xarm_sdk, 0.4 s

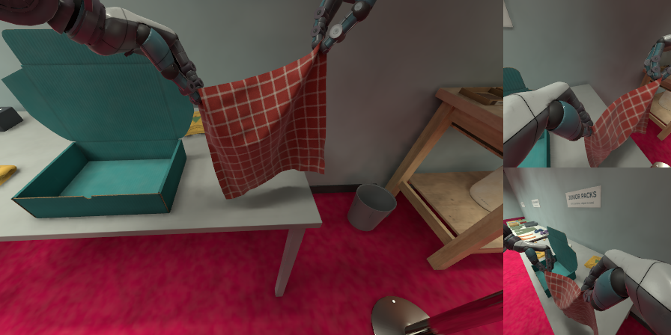R 669 -185 416, -28 50 -82, 87 49 0, 0, tips 19 56 151, 30 68 154, 6 67 154. L 654 70 336, -8 -54 -83, -99 16 -1, 0, tips 17 -51 154, 27 -64 155, 6 -62 155. Base. Head -5 42. Camera 248 -7 489, 74 -7 -67, -9 -100 0
right.set_servo_cartesian([669.1, -185.3, 415.5, 179.7, -35.2, 119.7])
right.set_gripper_position(0)
right.move_thumb(18.9, 56.5, 150.5)
right.move_index(29.6, 68.1, 154.1)
right.move_middle(5.6, 67.2, 153.9)
left.set_servo_cartesian([654.4, 69.7, 335.7, -179.4, -33.4, -99.6])
left.set_gripper_position(0)
left.move_thumb(17.3, -51.0, 153.8)
left.move_index(27.2, -63.6, 155.0)
left.move_middle(5.7, -61.8, 154.9)
base.move(0.0, 0.0, 0.0)
head.move(-5.1, 42.1)

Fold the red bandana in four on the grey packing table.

right.set_servo_cartesian([657.5, -196.0, 392.3, 180.1, -36.8, 106.3])
right.move_thumb(24.7, 75.9, 142.1)
right.move_index(29.6, 51.1, 146.7)
right.move_middle(6.2, 60.3, 150.2)
left.set_servo_cartesian([649.0, 76.9, 357.6, -179.6, -23.9, -99.2])
left.move_thumb(25.1, -82.9, 140.8)
left.move_index(29.0, -44.2, 146.1)
left.move_middle(6.8, -51.1, 149.3)
head.move(-5.2, 41.9)
